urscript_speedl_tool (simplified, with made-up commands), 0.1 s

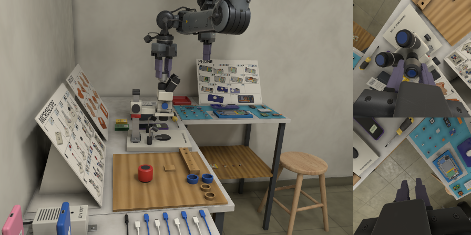R 153 179 1523, 0 100 0, 34 0 94, 17. L -44 222 1244, -2 100 0, -73 -1 -68, 35. Base. Camera 515, 2 31 95, 100 -5 0

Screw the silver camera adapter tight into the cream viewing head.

right: speedl(in_tool([0.000, 0.000, 0.000, 0.00, 0.00, 0.00]), a=5)
right: rq_move(208)
left: speedl(in_tool([-0.005, 0.005, 0.036, 0.00, 0.00, 0.00]), a=5)
left: rq_move(255)
set_base([0.000, 0.000, 0.00])
